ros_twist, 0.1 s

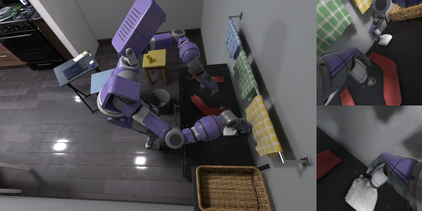R 679 -226 832, 0 0 -100, 99 11 0, 20, tips 15 29 124, 21 65 125, 4 64 125, -13 65 121. L 517 -11 921, 0 0 -100, -88 48 0, 45, tips 15 -17 125, 21 -76 125, 4 -77 125, -13 -77 122. Base. Camera 338 -596 1750, -14 52 -84, 99 3 -15

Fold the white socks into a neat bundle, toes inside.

right_twist: {linear: {x: -0.001, y: -0.001, z: 0.011}, angular: {x: 0.00, y: 0.00, z: 0.00}}
right_gripper: {position: 0.020}
right_thumb: {thumb_x: 0.000, thumb_y: 0.000, thumb_z: 0.000}
right_index: {index_x: 0.000, index_y: 0.000, index_z: 0.000}
right_middle: {middle_x: 0.000, middle_y: 0.000, middle_z: 0.000}
right_ring: {ring_x: 0.000, ring_y: 0.000, ring_z: 0.000}
left_twist: {linear: {x: 0.000, y: 0.000, z: 0.000}, angular: {x: 0.00, y: 0.00, z: 0.00}}
left_gripper: {position: 0.045}
left_thumb: {thumb_x: 0.000, thumb_y: 0.000, thumb_z: 0.000}
left_index: {index_x: 0.000, index_y: 0.000, index_z: 0.000}
left_middle: {middle_x: 0.000, middle_y: 0.000, middle_z: 0.000}
left_ring: {ring_x: 0.000, ring_y: 0.000, ring_z: 0.000}
cmd_vel: {linear: {x: 0.000, y: 0.000}, angular: {z: 0.00}}
